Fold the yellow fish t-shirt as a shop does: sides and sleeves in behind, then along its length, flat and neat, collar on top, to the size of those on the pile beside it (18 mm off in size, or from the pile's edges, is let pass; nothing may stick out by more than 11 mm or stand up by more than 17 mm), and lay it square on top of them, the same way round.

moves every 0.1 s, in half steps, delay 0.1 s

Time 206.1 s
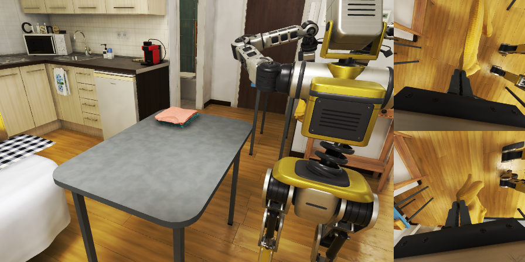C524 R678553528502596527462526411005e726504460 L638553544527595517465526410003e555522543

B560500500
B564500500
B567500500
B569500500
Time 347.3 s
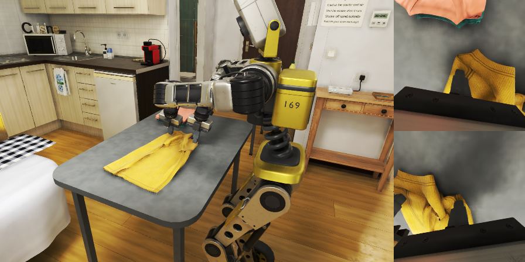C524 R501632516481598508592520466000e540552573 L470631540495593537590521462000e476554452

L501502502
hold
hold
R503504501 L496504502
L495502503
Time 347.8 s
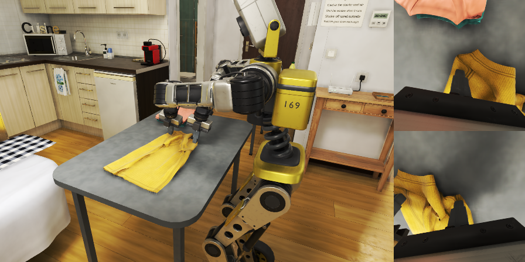C524 R501631516481598508592521466000e540552573 L469631540495593537590521462000e476554453

R504504500 L493502504
R507504501 L488502504
R509506500 L488502504
R509506500 L489502505
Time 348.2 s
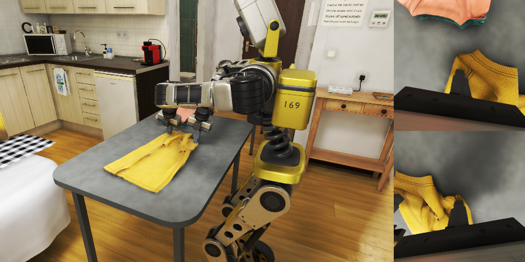C524 R502632516481598508592521466000e541552573 L467631541495593537590520462000e477555453

R510506502 L488502506
R510506502 L485502505
R512506501 L483500506
R512508501 L483500506
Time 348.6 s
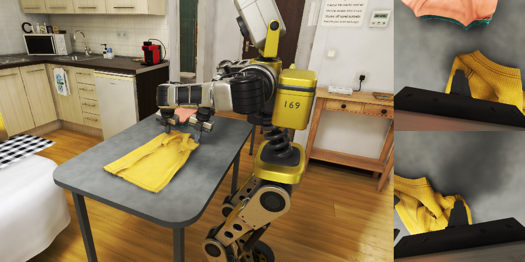C524 R504632516481598508592521466000e541552574 L464631542495593537590520461000e479556455

R512508501 L483502506
R513508500 L483502506
R513508500 L484502508
R512508501 L484502508
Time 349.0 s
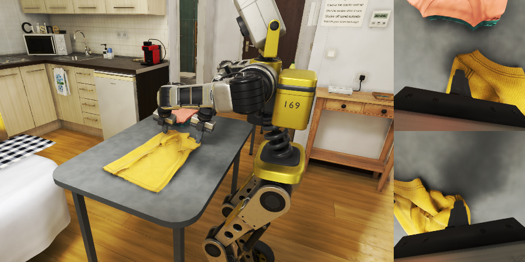C524 R505632516480598508592521466000e542552574 L461631544495593537590520462000e481557457

R512508501 L486502507
R512506501 L487500505
R512506501 L488500504
R509508500 L489502505
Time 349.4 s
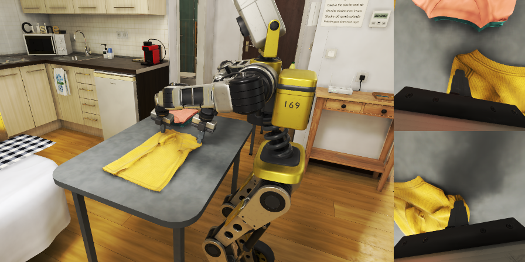C524 R507632516481598508592521466000e543553575 L458631545495593537590520461000e483558459

R509506500 L491500505
L493500504
hold
hold
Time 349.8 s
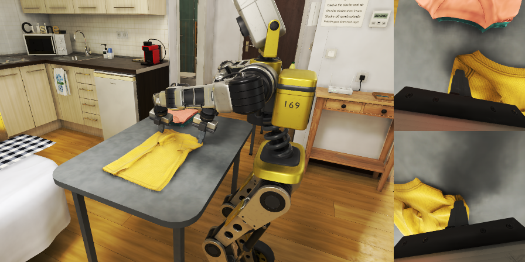C524 R508632516481598508592521466000e543553575 L457631545495593537590520461000e485559461

hold
R504498500 L497492499
R504490500 L499482498
R501482502502498499500 L500474496
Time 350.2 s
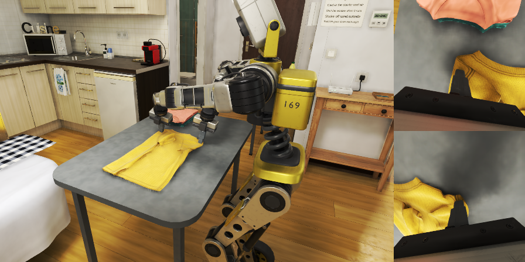C524 R508631516481598508592520466000e543552575 L457629545494593537590521462000e484557460

R500476500 L501470493
R500472500 L497466490497500499500
R500472500502500499510 L498464483496500500510
R496472500500496496508 L493460463491500500507
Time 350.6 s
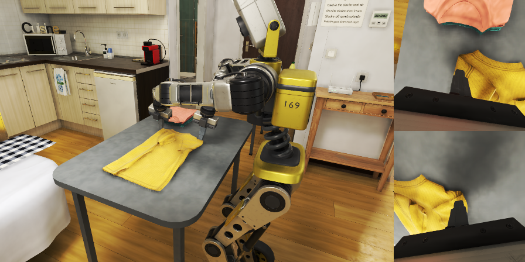C524 R509625516482598509592520467010e543549575 L457621543494593535590520461009e479552456

R489472501498492492500 L485460440488500499500
R481474507497490490503 L480460421486500498504
R476476510497488490511 L477462406484500499508
R472480512497488490500 L473470399484500499500
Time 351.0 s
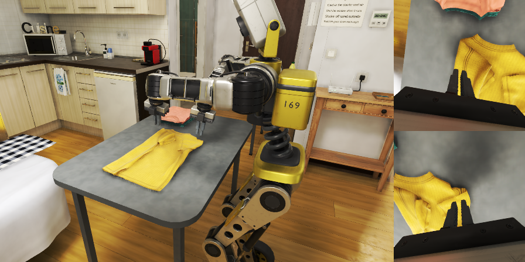C524 R505619517487599506595514474017e543544576 L452613527494596526590516460012e469543443

R472486512497488490503 L471480398486500498503
R472490512497488490500 L471488398486500498500
R473494509497488490500 L470492401484500499503
R471496508496488493500e487488493 L469492404485500501500
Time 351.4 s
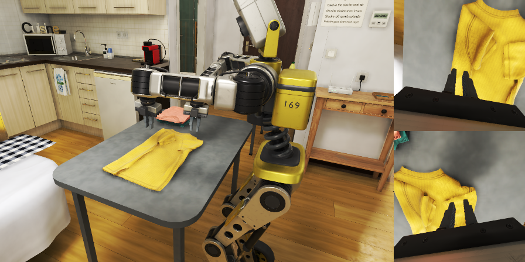C524 R499617520495600503598506482020e542542575 L446609505494599516590512458018e463538428

R471498508497490495505 L470494405487500500500
R474498506497492495500 L471496412488500499500
R476500506497492495500 L473500422488500499504
R478500505498494496500 L477500433489500501500
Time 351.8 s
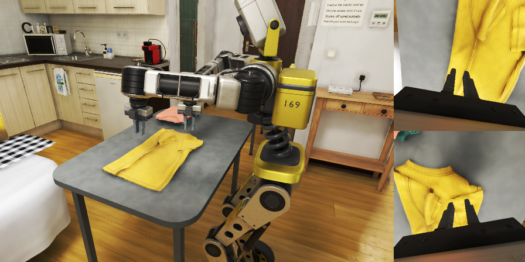C524 R493616521499600501599501489025e539541573 L439608486494600507590508457022e460535415

R484500504500496496500 L482500446491500500500
R492500502 L489500470
R496500502 L497500490
hold
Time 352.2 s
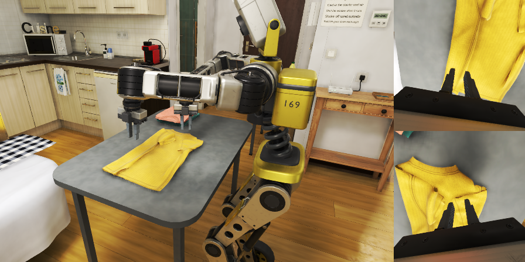C524 R491616522501600501600499491025e537541572 L437608478494600503590507457022e460534410

hold
R497508495500498500503
R494518488
R492526484498498501500
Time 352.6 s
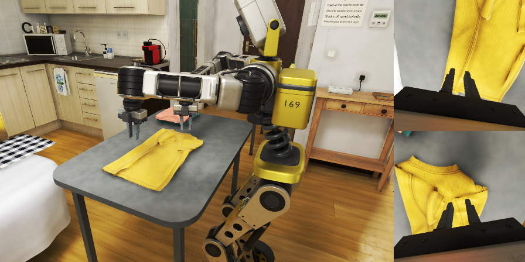C524 R490618521501600501600499492028e536542571 L437608478494600503590507457022e460534410

R489530483499498503500
R492532484501496502500
R492530484500496500500
R492530488498498501503
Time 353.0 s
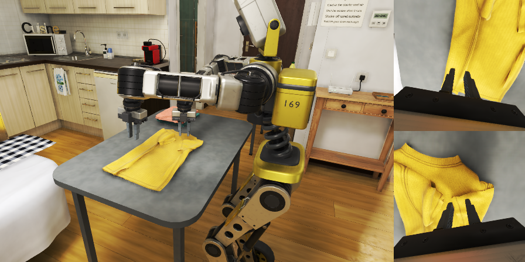C524 R488625517500600500600500494028e532546569 L437608478494600503590507457022e460534410

R494528492
R497524495
R497520495
R498516496
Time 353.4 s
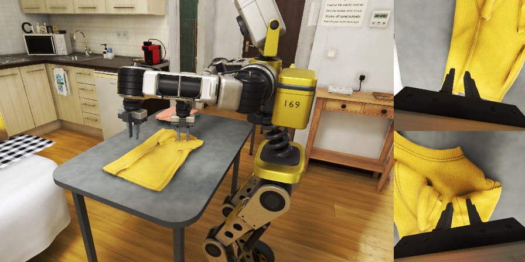C524 R487630516500600500600500495031e531549567 L437608478494600503590507457022e460534410

R499512498
R500506500500500500497
hold
R500500500500500500496
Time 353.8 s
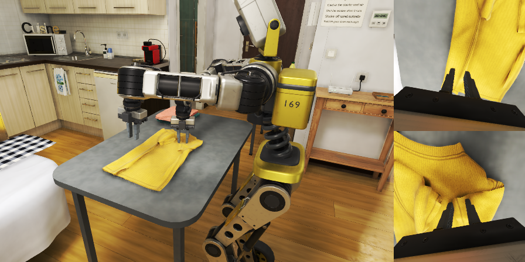C524 R487632515500600500600500495028e531550567 L437608478494600503590507457022e460534410

hold
R500500500500500500494
hold
R500500500500500500495
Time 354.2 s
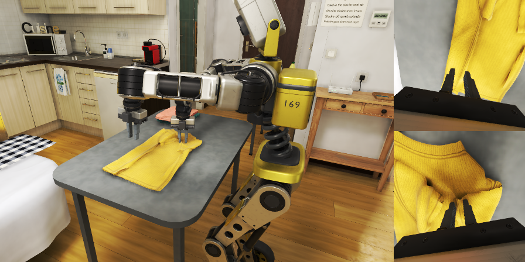C524 R487631515500600500600500495019e531550567 L437608478494600503590507457022e460534410

hold
R500500500500500500496
hold
R500502500500500500495
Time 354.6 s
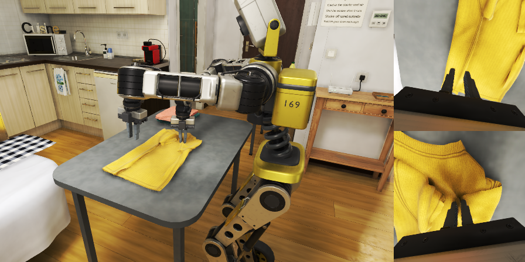C524 R487631515500600500600500495005e531550567 L437608478494600503590507457022e460534410

R500502500500500500495
hold
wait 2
R500500500500500500490
hold
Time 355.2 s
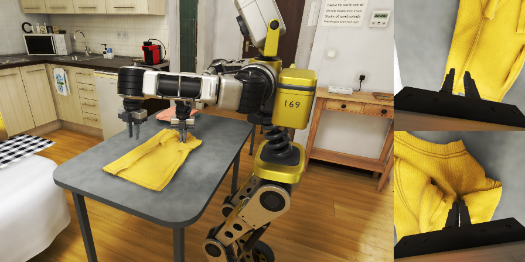C524 R487631515500600500600500495005e531550567 L437608478494600503590507457022e460534410

hold
hold
R500502500
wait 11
R500500500500500500510 L500500504
R500498500500500500522 L500500509503500501497
R500494500 L502500513504500500500
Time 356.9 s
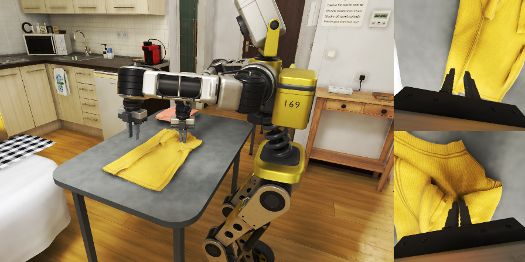C524 R487631515500600500600500495026e531550567 L437608479494600503590507457021e460534411

R500490500 L503500514
R500488500500496500500 L503500519504500500500
R500488500501492502500 L504502521504500500496
R500488500504490503500 L504502521504500500500
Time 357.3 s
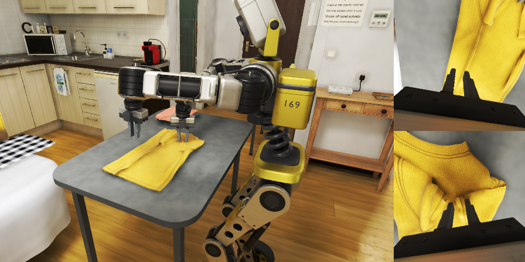C524 R487629515500600500600500497026e531549567 L438608483494600506590508457015e460535412

R500488500504488503503 L505502522504500500500
R499486498502486504500 L506502526506500499500e501498515
R500484500502486504500 L508504529506500499495
R500482500502484504500 L507504532507500501500
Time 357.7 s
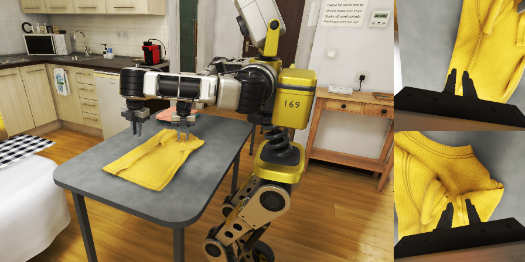C524 R487626515497600502600503506029e531547567 L439609488494599510590509458010e461535416

R499482498503482505503 L509504536507500501500
R496484497505480504500 L511504535506500499500
R497488499505480504500 L512506537506500499497
R497492499505478504500 L511506539507500501500
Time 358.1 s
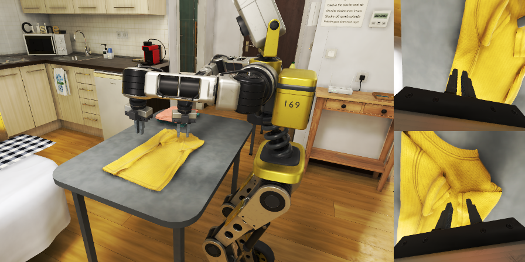C524 R486623515493600504598506520032e531544568 L441610495495599515590511458004e461537420

R497496499505476506505e497486499 L515506542507500501495
R496498497507472505500 L515506542509500500500
R494498496509470504503 L514508545509500500500
R491498496510468506500 L517510550509500500500
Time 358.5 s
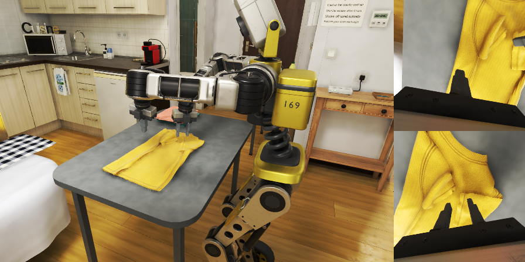C524 R486622515488599507592508539040e530542567 L444611504495598521590514459000e462539426

R490500494510468506500 L521512554509500500500
R489502492512468505500 L524516560509500500500
R487500493512468505505 L526518563509500500500
R487500493510468506500 L526520563510500502500
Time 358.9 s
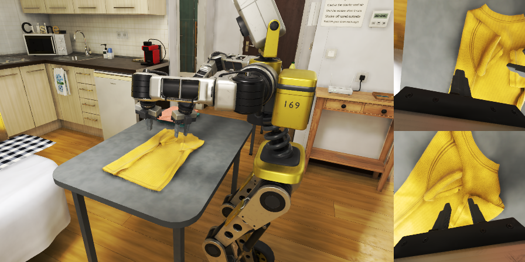C524 R483622513482598511579508561045e527541564 L449614517495596527590516460000e465543435

R489500492510468506500 L524522560510500502500
R490500494510470506500 L521522550509500500500
R488500495509472504505 L519522542509500500500
R490500494509472504500 L513522529507500501500
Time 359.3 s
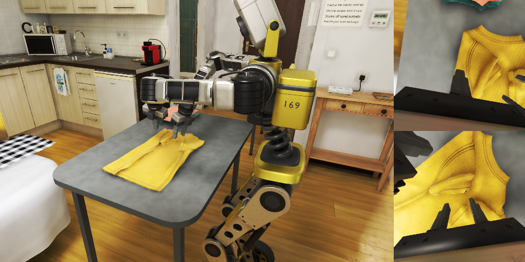C524 R481622512475596513562506578050e525540563 L454619529495594533590519461000e469548443

R491500496509474504500 L507522519505500502500
R494504496506480504500 L505522511
R494510496504486500500 L506522508
R496514497504490500500 L503522505
